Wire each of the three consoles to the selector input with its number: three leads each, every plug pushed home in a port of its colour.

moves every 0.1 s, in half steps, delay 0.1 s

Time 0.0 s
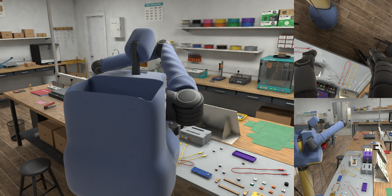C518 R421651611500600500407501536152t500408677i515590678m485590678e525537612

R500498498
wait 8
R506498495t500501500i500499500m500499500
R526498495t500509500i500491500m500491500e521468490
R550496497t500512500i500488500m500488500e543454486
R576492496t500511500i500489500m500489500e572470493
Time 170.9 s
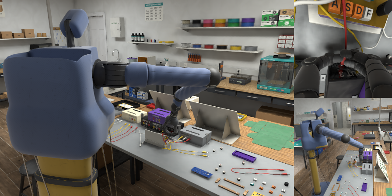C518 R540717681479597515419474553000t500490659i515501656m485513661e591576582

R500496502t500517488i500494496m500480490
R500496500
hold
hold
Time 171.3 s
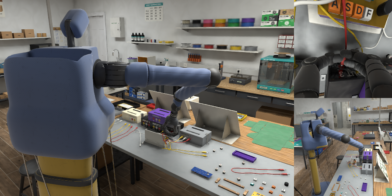C518 R540717681479597515419474553000t500490659i515501656m485514662e592576582

R502496500
R506496501
R509496505
R513496511
hold
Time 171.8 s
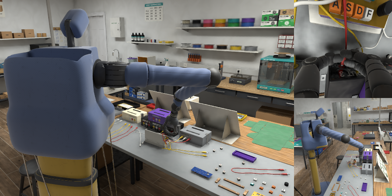C518 R540717681479597515419474553000t500490659i515501657m485514662e591576582

hold
R507498505
R502496502
R502496500
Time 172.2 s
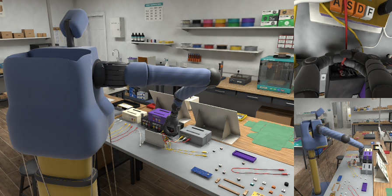C518 R540717682479597515419474553000t500490659i515501657m485514662e591576582

R500496498
hold
hold
R500496498
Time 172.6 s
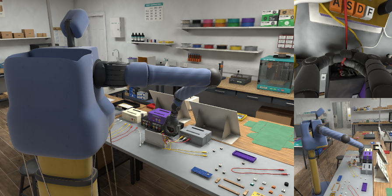C518 R540717681479597515419474553000t500490659i515501657m485514662e592576581

R500498496i500493496m500481490
Rt500511491i500498498m500485492
Rt500499497i500508502m500495496
Rt500491499i500514503m500503498
Rt500490499i500515503m500504498
